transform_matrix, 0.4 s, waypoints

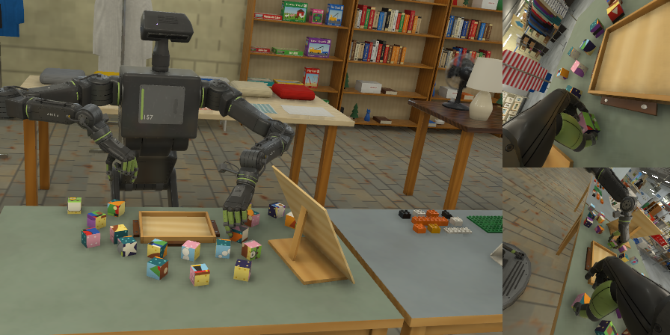R 365 -159 103, 1 -1 -100, 34 94 -1, 33, tips 15 14 124, 15 80 125, 6 44 75, -10 40 66, -21 39 60. L 611 160 27, 15 14 -98, -68 73 0, 24, tips 15 -20 125, 15 -73 125, 6 -44 74, -10 -40 66, -21 -39 59. Base. Camera 2011 -310 742, -89 32 -33, 30 95 11
right matrix: -0.941 0.338 0.006 0.365 0.338 0.941 -0.009 -0.159 -0.009 -0.006 -1.000 0.103; gripper: 0.033; thumb: 0.015 0.014 0.124; index: 0.015 0.080 0.125; middle: 0.006 0.044 0.075; ring: -0.010 0.040 0.066; little: -0.021 0.039 0.060
left matrix: -0.719 -0.679 0.149 0.611 -0.665 0.734 0.136 0.160 -0.201 -0.001 -0.980 0.027; gripper: 0.024; thumb: 0.015 -0.020 0.125; index: 0.015 -0.073 0.125; middle: 0.006 -0.044 0.074; ring: -0.010 -0.040 0.066; little: -0.021 -0.039 0.059
base: 0.000 0.000 0.000

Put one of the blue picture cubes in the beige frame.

right matrix: -0.938 0.346 0.006 0.364 0.346 0.938 -0.012 -0.159 -0.010 -0.009 -1.000 0.103; middle: 0.006 0.044 0.074
left matrix: -0.720 -0.678 0.147 0.611 -0.664 0.735 0.140 0.161 -0.203 0.003 -0.979 0.032; gripper: 0.020; thumb: 0.015 -0.023 0.125; index: 0.015 -0.072 0.125; middle: 0.006 -0.044 0.071; ring: -0.010 -0.040 0.064; little: -0.021 -0.039 0.058
